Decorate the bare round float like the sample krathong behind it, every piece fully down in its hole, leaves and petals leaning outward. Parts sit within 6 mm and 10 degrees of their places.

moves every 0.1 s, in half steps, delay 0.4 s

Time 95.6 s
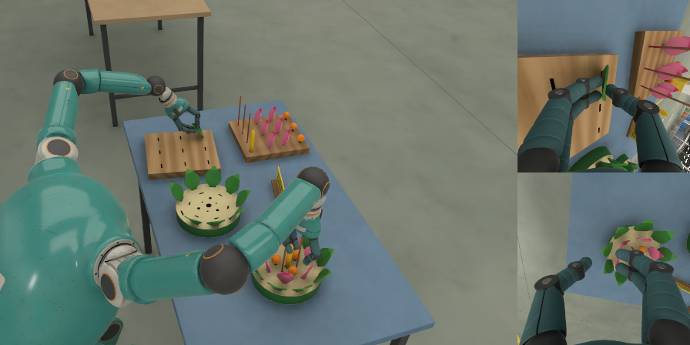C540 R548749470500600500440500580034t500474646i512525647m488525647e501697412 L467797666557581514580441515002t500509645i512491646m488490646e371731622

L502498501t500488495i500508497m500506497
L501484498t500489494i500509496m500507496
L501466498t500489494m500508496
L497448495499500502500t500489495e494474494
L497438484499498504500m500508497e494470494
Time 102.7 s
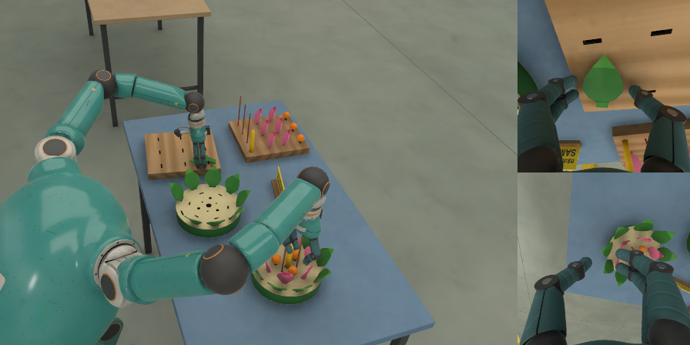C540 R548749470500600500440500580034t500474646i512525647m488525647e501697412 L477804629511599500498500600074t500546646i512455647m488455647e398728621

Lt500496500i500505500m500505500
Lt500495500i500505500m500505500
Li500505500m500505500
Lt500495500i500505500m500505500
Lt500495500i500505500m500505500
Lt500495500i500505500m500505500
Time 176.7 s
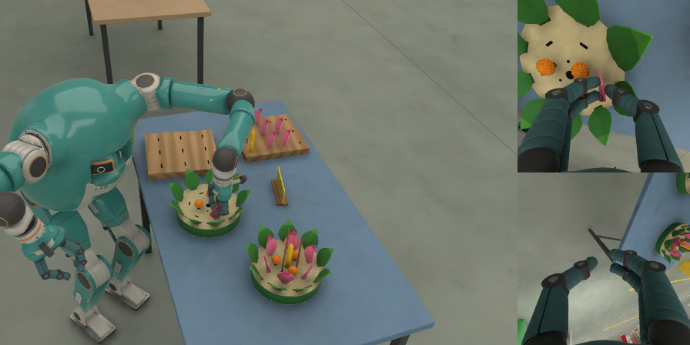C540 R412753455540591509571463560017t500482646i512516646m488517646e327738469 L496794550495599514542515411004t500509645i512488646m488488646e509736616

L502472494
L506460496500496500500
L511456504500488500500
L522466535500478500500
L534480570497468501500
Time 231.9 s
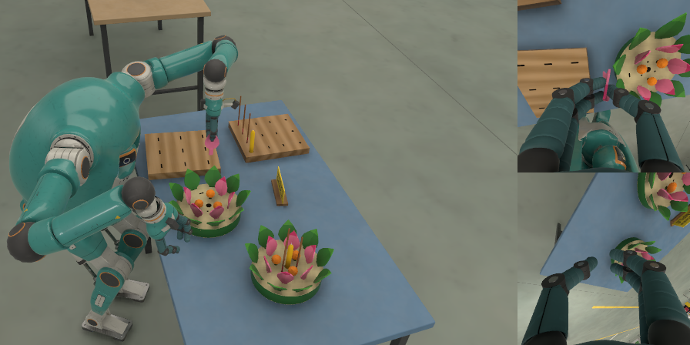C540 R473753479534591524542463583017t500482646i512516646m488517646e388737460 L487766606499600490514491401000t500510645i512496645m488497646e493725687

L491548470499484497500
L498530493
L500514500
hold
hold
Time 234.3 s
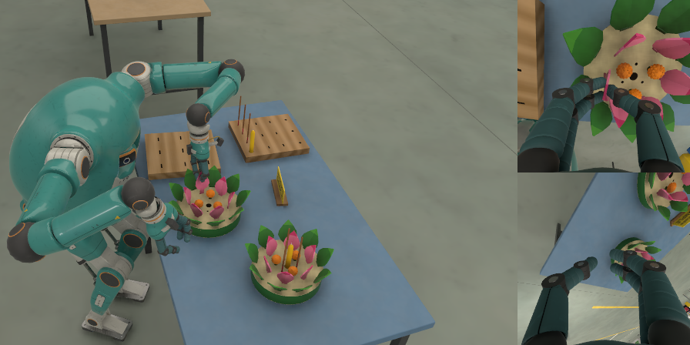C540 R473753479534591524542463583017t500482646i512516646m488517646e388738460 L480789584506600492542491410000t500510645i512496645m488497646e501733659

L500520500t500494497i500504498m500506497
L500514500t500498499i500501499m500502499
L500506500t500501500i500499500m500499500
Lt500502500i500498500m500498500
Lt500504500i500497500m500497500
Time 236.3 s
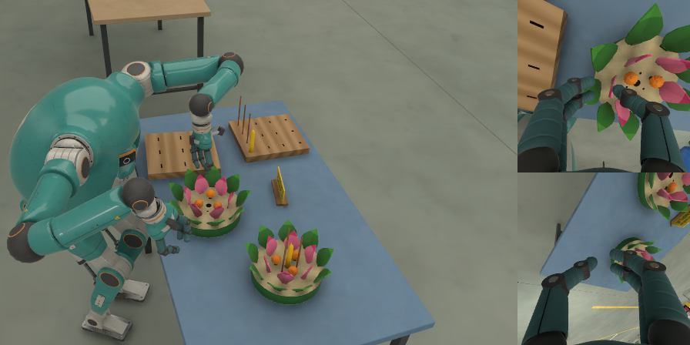C540 R472753479534591524542462583017t500482646i512516646m488517646e388738460 L483783593505600494554492416025t500522645i512480646m488480646e499730669

L579484599503464503500
L581486602504462501500
L576488596504460501500e464488545
L570492588504460501500
L551504563504468501500
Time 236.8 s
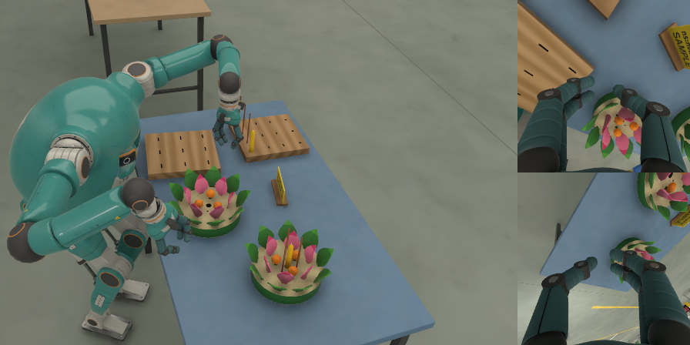C540 R473753479534591524542462583017t500482646i512516646m488517646e388738460 L504778620503600497581496441026t500522645i512479646m488479646e489727695

L529516535504478499500
L512514514504486499500
hold
L498500499500500500500
hold
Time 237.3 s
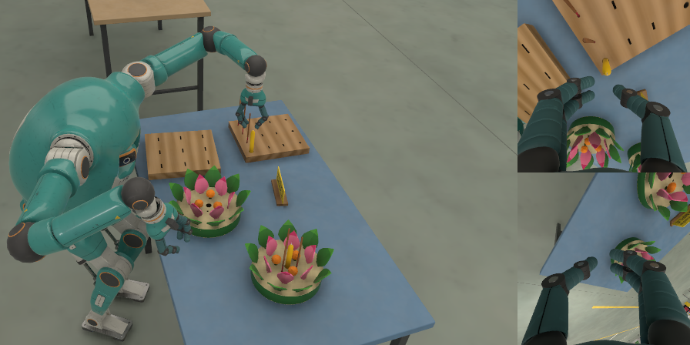C540 R473753479534591524542463583017t500482646i512516646m488517646e388738460 L522776645501600500596499472026t500522645i512479646m488479646e481726706

L500500500
hold
hold
hold
L500514500
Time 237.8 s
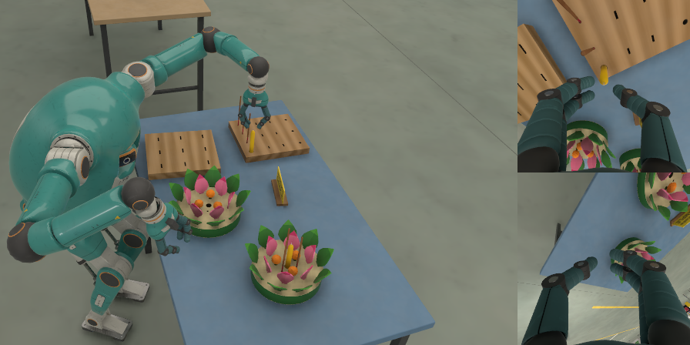C540 R473753479534591524542463583017t500482646i512516646m488517646e388737460 L524777647501600502598500478026t500522645i512479646m488479646e481727707

L502528501
L502540501
L500542500t500496500i500504500m500503500
L500534500t500495500i500505500m500504500
L500522500t500495500
L500512500t500495500i500505500m500504500
L500506500t500495500i500505500m500504500
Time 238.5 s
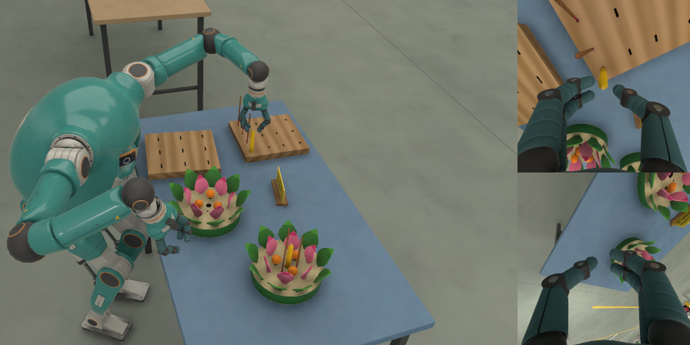C540 R473753479534591524542463583017t500482646i512516646m488517646e388737460 L524783647501600502598500478026t500522645i512479646m488479646e481728707

L500504500t500495500i500505500m500504500
Lt500495500i500505500m500504500
Lt500495500i500505500m500504500
Lt500499500i500501500m500500501
Lt500496498i500503499m500502499
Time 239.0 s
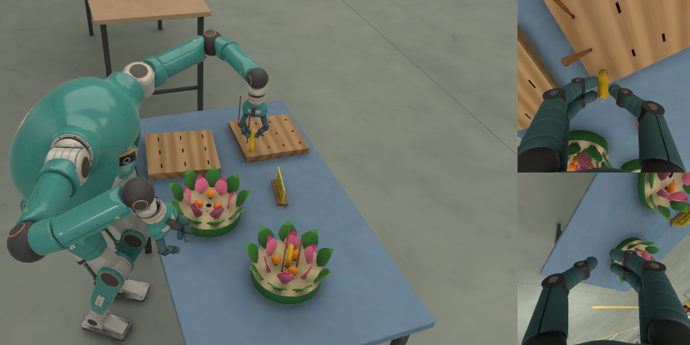C540 R473753479534591524542463583017t500482646i512516646m488517646e388737460 L524788647501600502598500478014t500516645i512485646m488484646e481730707

Lt500495497i500504498m500504498
L500498500t500493497i500505498m500505498
L500486500i500505498
L499470497
L496456492500502500500
L492448480500506500500
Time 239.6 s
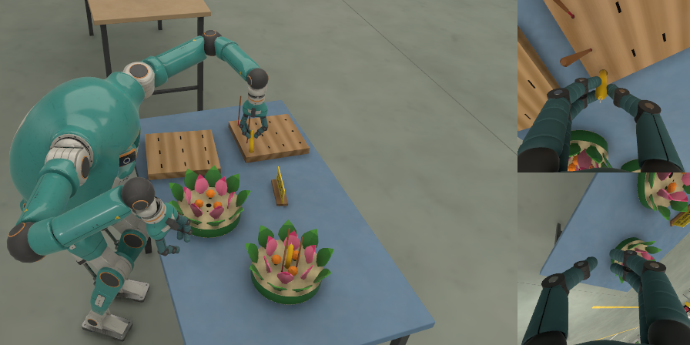C540 R473753479534591524542463583017t500482646i512516646m488517646e388737460 L524788647501600502598500478007t500512645i512489647m488487646e481730707

L478448451500510500500
L464452423500512500500e529482455
L457454406500514500500i500502499m500506498e536480440
L452454400500512500500e537478432
L451458398500512500500
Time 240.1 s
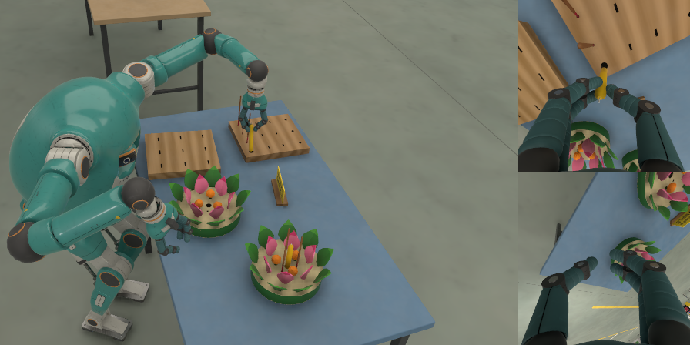C540 R473753479534591524542463583017t500482646i512516646m488517646e388737460 L523778644501600502597500475005t500511645i512491646m488486647e482728706

L451462398500512500500
L452464396500512500500
L452464396500512500500
L452468394499512502500
L450474394499512502500
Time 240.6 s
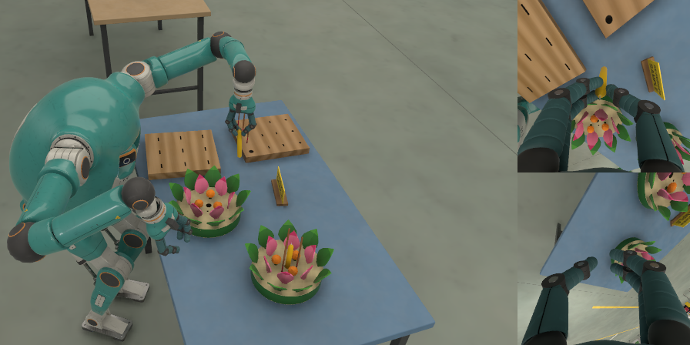C540 R473753479534591524542463583017t500482646i512516646m488517646e388738460 L512767620501600502594499465005t500511645i512491646m488486647e491723690

L450484394500512500500
L452494394498512499500e496482396
L457516406498514499500
L464540423498512499500
L478566451498508499500
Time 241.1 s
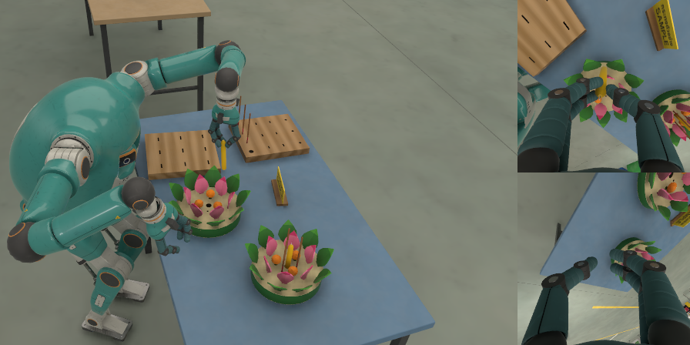C540 R473753479534591524542463583017t500482646i512516646m488517646e388737460 L499758591501600502589500454005t500511645i512491646m488486647e497718663

L489578475500506500500
L496566492
L499546497498502499500i500501500m500507497
L500522500
hold
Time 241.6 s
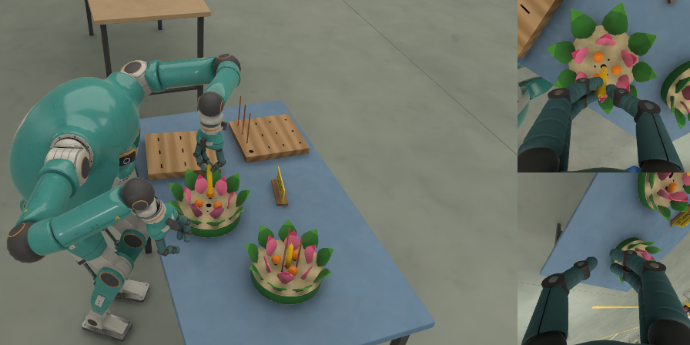C540 R473753479534591524542463583017t500482646i512516646m488517646e388737460 L488768568502600501583499445005t500511645i512491646m488486647e497719641

hold
hold
hold
hold
hold
L499506502
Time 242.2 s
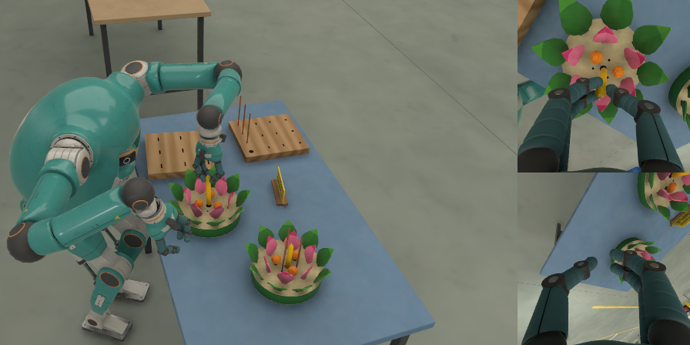C540 R473753479534591524542463583017t500482646i512516646m488517646e388737460 L488776567502600501582499443005t500511645i512491646m488486646e498724640

L501512504
L501516503
L500516500
L498518499
L500518500
L500512500
hold
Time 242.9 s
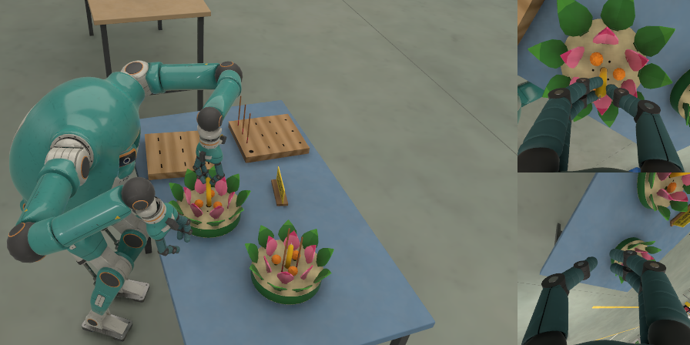C540 R473753479534591524542463583017t500482646i512516646m488517646e388737460 L488779568502600501583499444005t500511645i512491646m488486646e499726641

hold
L500500500
hold
L501506498
L501512498
L503518497
L501520496t500496499i500501500m500505498
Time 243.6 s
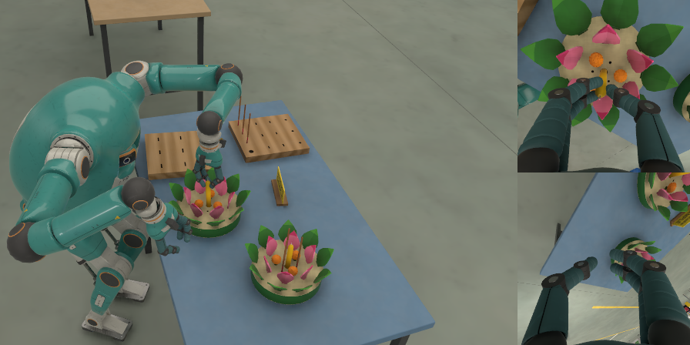C540 R473753479534591524542463583017t500482646i512516646m488517646e388737460 L488782568502600501582499443005t500511645i512491646m488486646e499728641

L501514498t500499500i500501500m500502500
Lt500501500i500499500m500499500
L499510502t500502500i500497500m500497500
Lt500503500i500496500m500496500
L500502500t500504500i500495500m500495500
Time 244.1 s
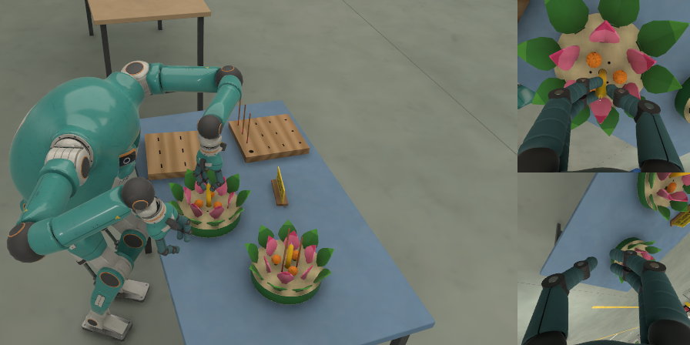C540 R472753479534591524542463583017t500482646i512516646m488517646e388737460 L488785567502600501582499443005t500511645i512491646m488487646e499729640

Lt500509499i500490500m500492500
Lt500508500m500496500
hold
Lm500501500
hold
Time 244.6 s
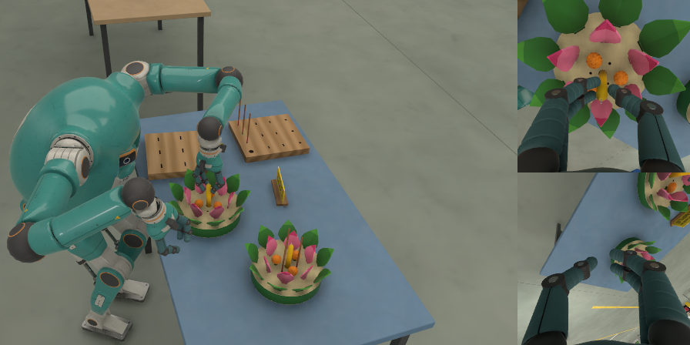C540 R473753479534591524542463583017t500482646i512516646m488517646e388738460 L488786567502600501582499443012t500514646i512488646m488483646e499730640

hold
L500488500
L500472500
L500464500
L500464500
L500476500
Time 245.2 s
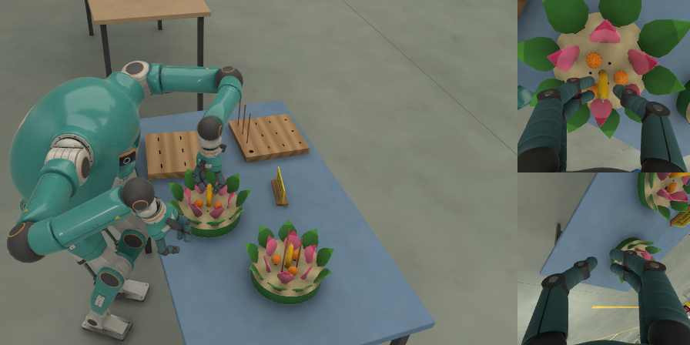C540 R473753479534591524542463583017t500482646i512516646m488517646e388737460 L488786567502600501582499443026t500522646i512479646m488479646e499730640

L500490500
hold
hold
hold
Lt500505502i500495502m500495502
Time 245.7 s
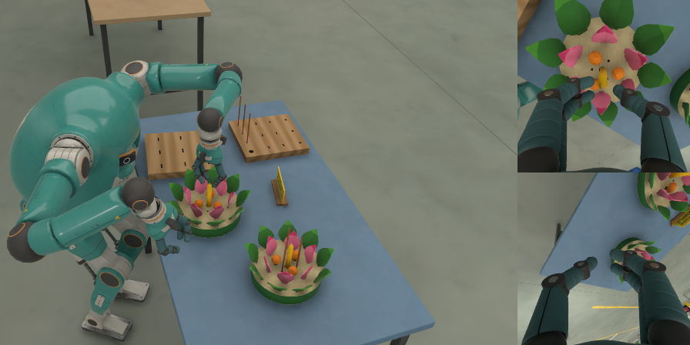C540 R472753479534591524542463583017t500482646i512516646m488517646e388737460 L488778567502600501582499443026t500522646i512479646m488479646e499726640

Lt500517504i500480504m500480504
Lt500538504i500461504m500466504
Lt500546499i500457499m500455499
Lt500535496m500467497
Lt500519495i500481495m500478495
Lt500508497
hold
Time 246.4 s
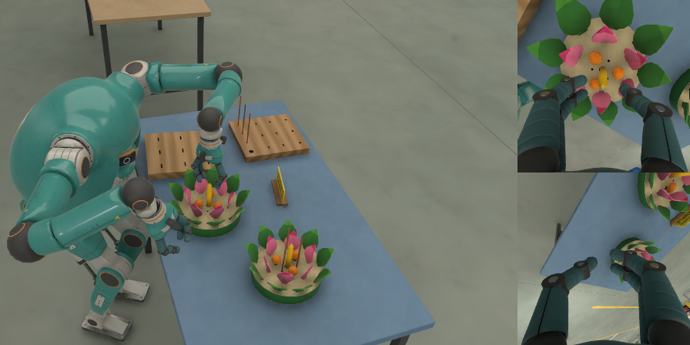C540 R473753479534591524542463583017t500482646i512516646m488517646e388737460 L488778567502600501582499443060t500539650i512461651m488462651e499726640

Lt500499500i500502500m500501500
L501500503497492501500t500489500i500512500m500511500
L500500506494482500500t500488500i500512500m500512500
L503498518486468498500t500490499i500511499m500511499
L505496531480452498500t500493499i500511499m500510499
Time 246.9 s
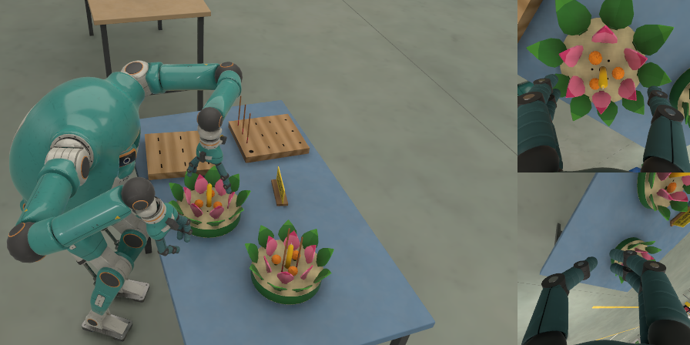C540 R473753479534591524542463583017t500482646i512516646m488517646e388737460 L488778567502600501582499443126t500574646i512428647m488427647e499726640

L509496545475440500500t500494500i500512500m500511500
L509494556472432502500t500494500i500513500m500512500e500496605
L511494564471430505500t500493500i500513495m500513498
L511492569470432509500t500492500i500513491m500512494
L514490574468432513500t500492500i500514485m500513488
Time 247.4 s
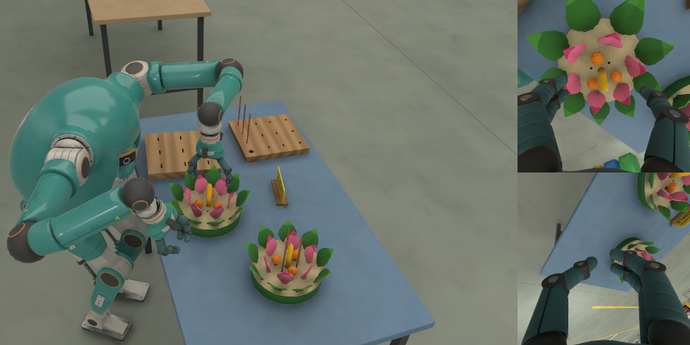C540 R473753479534591524542462583017t500482646i512516646m488517646e388738460 L489777571504600492593493465102t500561646i512443646m488442646e500726649

L515492578467434517500t500491499i500511489m500512487
L515492583464436520500t500491495i500510493m500511490
L517492585463436524500t500490491i500510498m500510495
L517490585464438526500t500490488i500512499m500509498e399488631
L516490587463440530500t500488488i500511499m500512499
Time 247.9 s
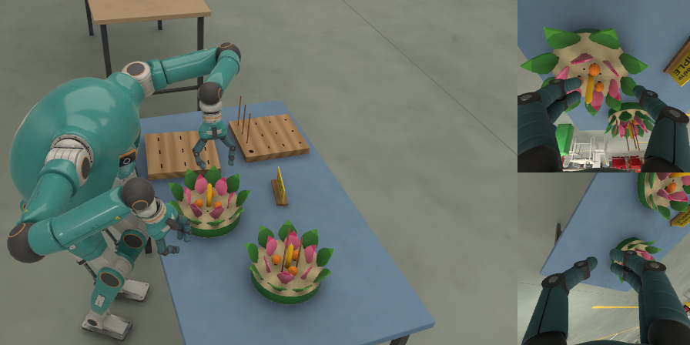C540 R473753479534591524542462583017t500482646i512516646m488517646e388738460 L492775588512594468596498529071t500551646i512464638m488462641e496727680

L517490590462442532500t500490492i500505500m500505500
L519490590462444534500t500492496i500503500m500505500
L519490590460448538500t500494499m500504500
L519490590460450540500t500495500
L521488591459452541500t500493500i500501500e391478524
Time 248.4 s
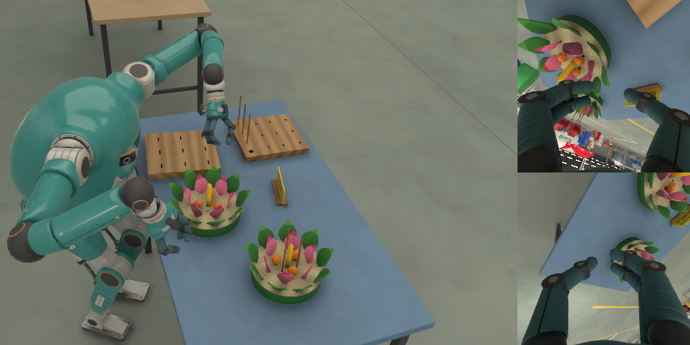C540 R473753479534591524542462583017t500482646i512516646m488517646e388738460 L496772610517582446560535572038t500534634i512481631m488477631e472726715

L521488591459454543500t500494500e413496516
L519490590457456547500t500494500e428508515
L519492590456460551500t500500499i500501500
L518492586454466550500t500498499i500502499m500502499
L517492583454468552500t500500499i500501500m500501500
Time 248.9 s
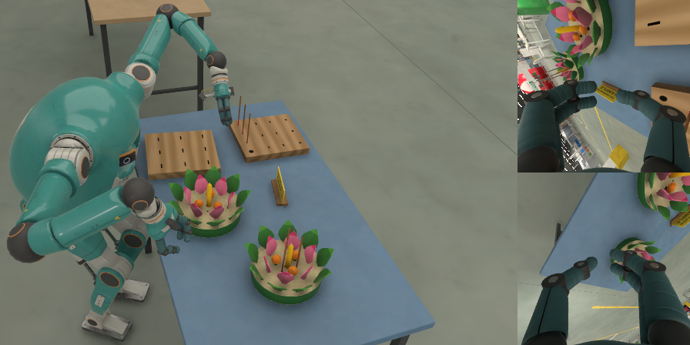C540 R472753479534591524542462583017t500482646i512516646m488517646e388738460 L501770635523565428504574568023t500524630i512484631m488484631e436717729

L516492581455470555500t500497499i500501499m500502499
L517494579457474555500t500498501i500499501m500499501e499508502
L516496574454478557500m500499500e510510503
L515496570454480557500e521506500
L514498566454484557500m500499500e527506500
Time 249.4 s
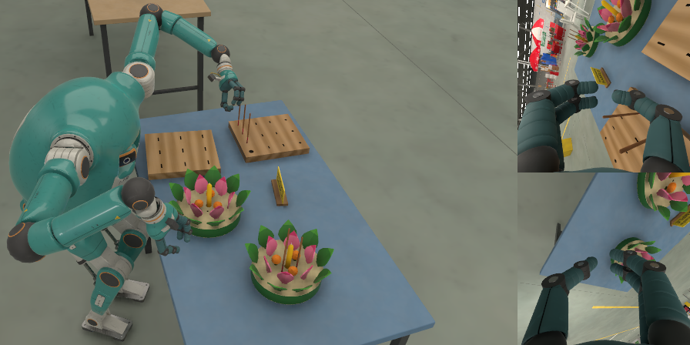C540 R473753479534591524542463583017t500482646i512516646m488517646e388738460 L506767659527543414448582525017t500519629i512485630m488485630e422719732

L513500559454488559500
L512502548457492555500
L509506537461496550500
L506510521472498535500
L501514509483500520500
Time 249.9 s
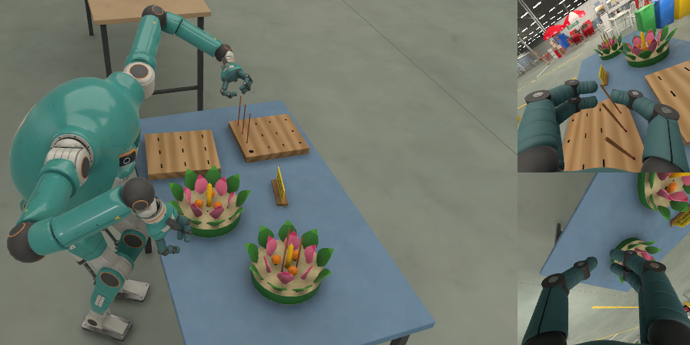C540 R473753479534591524542463583017t500482646i512516646m488517646e388738460 L509765679529519406412544481016t500517630i512484631m488484630e426721732

L499512502493500508500
hold
hold
L500500500
hold
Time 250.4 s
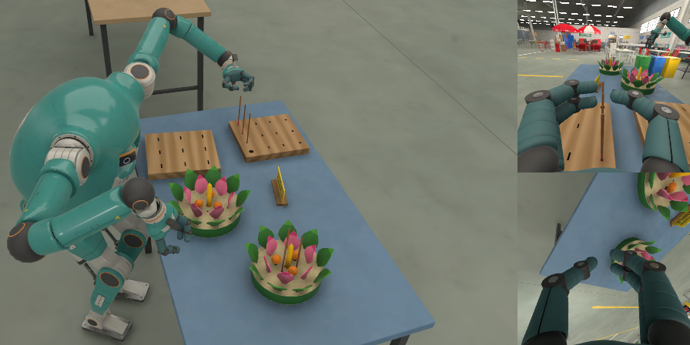C540 R473753479534591524542463583017t500482646i512516646m488517646e388737460 L511767688530500404404500470016t500517630i512484631m488484630e435722732

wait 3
L497516501
L497532501
L499544502
L500550500t500496500i500505500m500504500
L500540500t500495500m500505500
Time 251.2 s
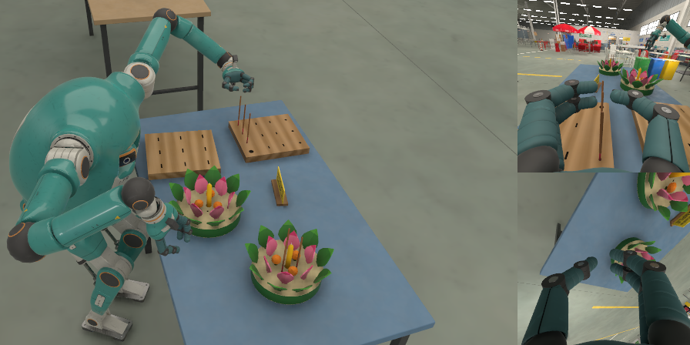C540 R473753479534591524542463583017t500482646i512516646m488517646e388737460 L511768688530500405405499470016t500517630i512484631m488484630e435722732

L500526500t500495500i500506500
L500514500t500496500i500506500m500505500
L500506500t500497500i500506500m500505500
L500502500t500497499i500506499m500505500
L500502500t500496499m500505500
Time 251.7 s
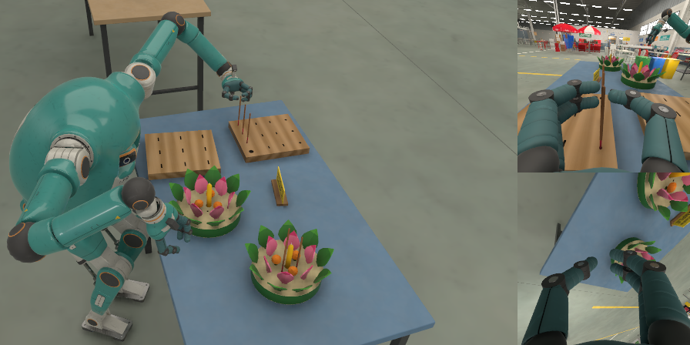C540 R473753479534591524542463583017t500482646i512516646m488517646e388737460 L511778688530500404404499470009t500513630i512488631m488487630e442725731

Lt500500499i500501499m500500499
Lt500498498i500502498m500500499
Lt500497497i500503497m500501498
Lt500497498i500503498
Lm500502499
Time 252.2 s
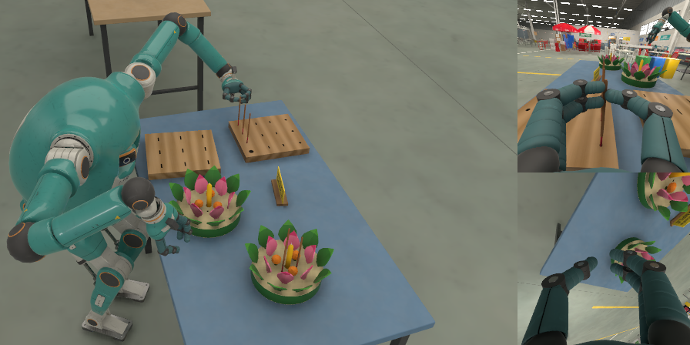C540 R472753479534591524542463583017t500482646i512516646m488517646e388737460 L511780688530500404404499470000t500510630i512494631m488493631e444725730

L498500499
L497498501501500498500
L497490501
L498484499
L500488500
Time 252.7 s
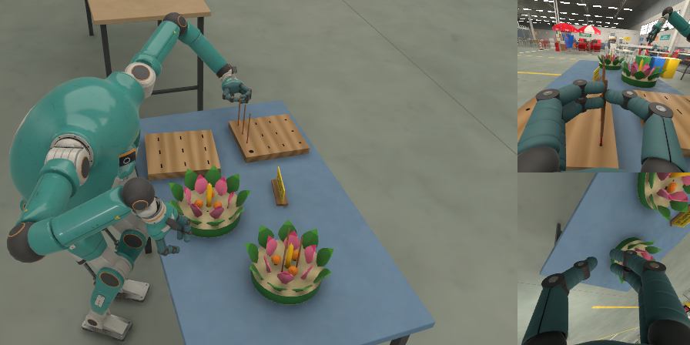C540 R473753479534591524542463583017t500482646i512516646m488517646e388737460 L511780688530500404405499470000t500510629i512493631m488493630e444725730

hold
hold
L500500500
L500496500
L500482500
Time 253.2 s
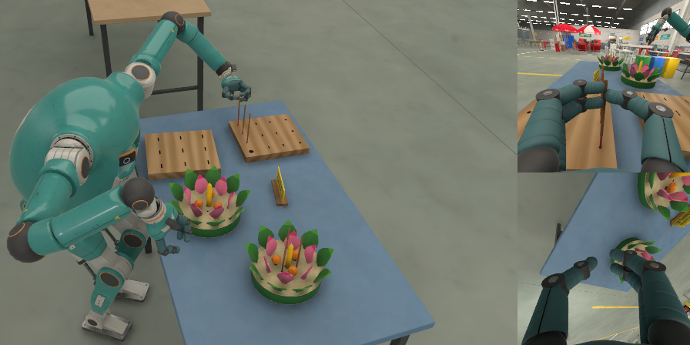C540 R472753479534591524542463583017t500482646i512516646m488517646e388737460 L510778688530500404404500470000t500510629i512493631m488493630e442725731

L499466497
L495454488500506500500
L493448470500512500500
L491446438500520500500
L486446407498524499500
L481450391500526500500
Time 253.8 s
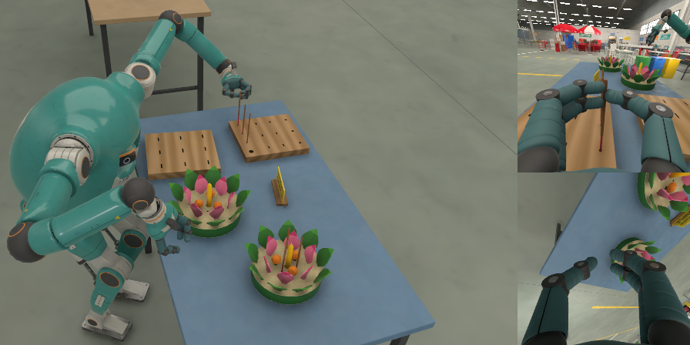C540 R473753479534591524542463583017t500482646i512516646m488517646e388737460 L510774688530500405405500470000t500510629i512493631m488493630e439723731

L478450386500524500500
L479452384500522500500e513506498
L479454382500522500500
L477456381500520500500
L477458381500520500500
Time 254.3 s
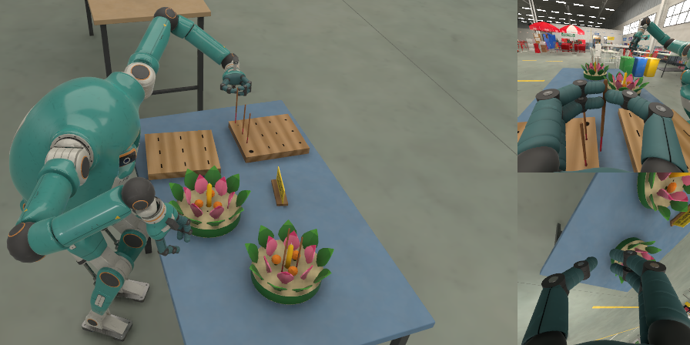C540 R473753479534591524542463583017t500482646i512516646m488517646e388737460 L507760669512500401401500488000t500510629i512493631m488493630e436721731

L478460379500520500500
L480462380500518500500
L478464379500518500500
L478466379500520500500e586504456
L478472379500520500500e596504438
